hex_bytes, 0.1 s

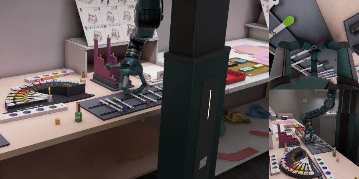R 1 549 1497, 0 100 0, 39 0 92, 20, tips 0 -18 136, 16 9 137, -16 9 137. Base. Camera 564, 1 33 94, 100 -4 0

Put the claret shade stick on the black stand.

800800800800800800E7780084080D7CC7D47FE82D7DF7FF800800800
